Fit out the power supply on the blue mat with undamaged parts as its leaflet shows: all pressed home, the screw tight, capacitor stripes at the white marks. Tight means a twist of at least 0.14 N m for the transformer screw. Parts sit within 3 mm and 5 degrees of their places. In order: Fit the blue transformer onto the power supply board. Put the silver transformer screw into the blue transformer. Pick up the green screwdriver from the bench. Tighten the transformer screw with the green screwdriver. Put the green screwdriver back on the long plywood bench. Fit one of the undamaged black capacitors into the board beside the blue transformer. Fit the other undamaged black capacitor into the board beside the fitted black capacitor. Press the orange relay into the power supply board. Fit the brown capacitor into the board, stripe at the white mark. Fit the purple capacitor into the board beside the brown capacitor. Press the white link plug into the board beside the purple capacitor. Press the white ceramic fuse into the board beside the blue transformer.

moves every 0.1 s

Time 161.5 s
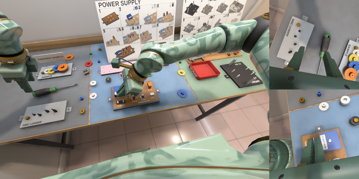C557 R483600307445583488479500598005e584537320 L398583312466593489465499594046e382503261 E488558

R500518484
R501512494
hold
hold
hold
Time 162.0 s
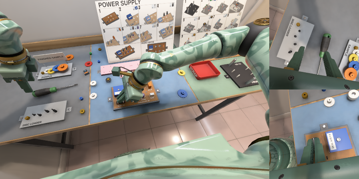C557 R484605305445583488479500598005e584541320 L398583312466593489465499594046e382503261 E488558

R500501500
R500503500
R500505500
R500505500
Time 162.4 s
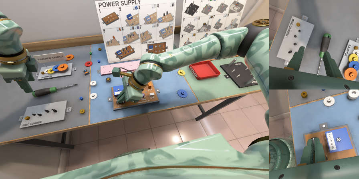C557 R484606305445583488479500598005e583541320 L398583312466593489465499594046e382503261 E488558

R500505499
R500505499
R500505500
R500505501
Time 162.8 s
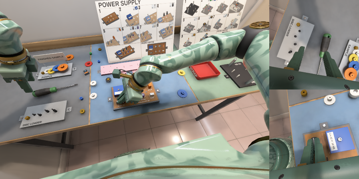C557 R483608305445582488479500598005e583543320 L398583312466593489465499594046e382503261 E488558

R500507501
R500508501
R501509501
R501511501e496501501
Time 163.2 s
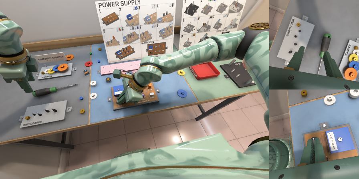C557 R483608305444582488478500598005e584543320 L398583312466593489465498594046e382504262 E488558

R501513501500500498500
R500513501
R500500501500500500500
R500500501500500499500
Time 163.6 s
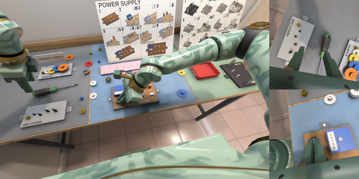C557 R483609305444582488478500598005e584543320 L398583312466593489465499594046e382504262 E488558

hold
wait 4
R500499501
hold
hold
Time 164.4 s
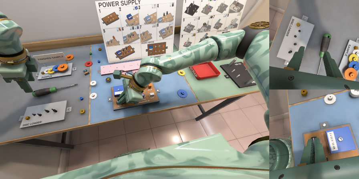C557 R483609305444582487478500598005e583543320 L398583312466593489465499594046e382503261 E488558

R500498501501500499510
hold
R500499500500500499500
R500500499
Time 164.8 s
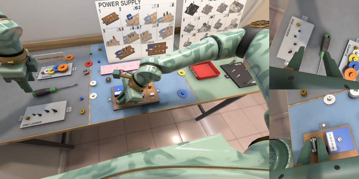C557 R483608305445583488478500598015e583542320 L398583312466593489465499594046e382503261 E488558

R500494499
R500483499
R502470500500501499500
R506461501501503498500
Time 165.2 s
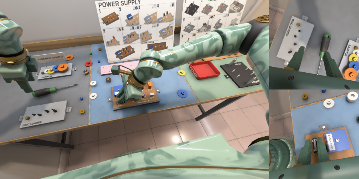C557 R484601305445583488479500598015e584538320 L398583312466593489465499594046e382503261 E488558

R513456504501505496525
R521456506501508494500
R527457508501510492500e518464490
R530459510500510491500e517464487
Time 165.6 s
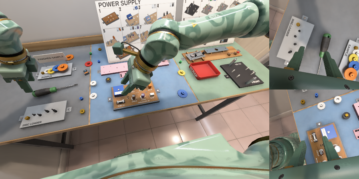C557 R492582308451587496491499600040e590523317 L398583311466593489465499594046e382503261 E488558

R530461511500509491500e517467485
R529462510500509492500
R525468509500507494500
R519476507500505496500
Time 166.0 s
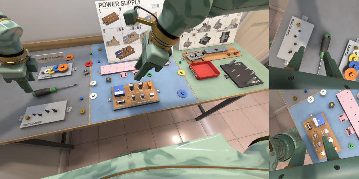C557 R504566313461592502504499600040e598512311 L398583312466593489465499594046e382504261 E488558

R512485504 L500500500
R505493501
R501498500500500499500
hold
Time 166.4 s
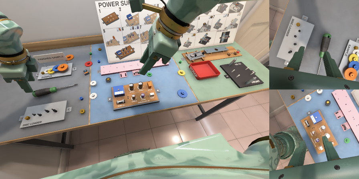C557 R507562314463593503506499600040e600510309 L398583312466593489465499594046e382504261 E488558

hold
hold
hold
hold
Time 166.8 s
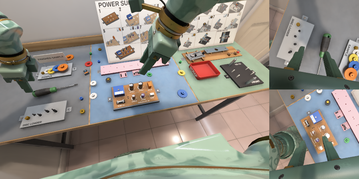C557 R507562314463593503506499600040e600510309 L398583312466593489465499594046e382503261 E488558

hold
hold
hold
hold
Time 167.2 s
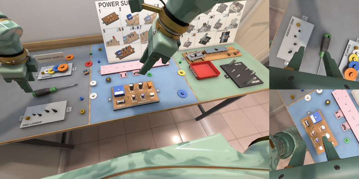C557 R507562314463593503506499600040e600510309 L398583312466593489465499594046e382503261 E488558

done
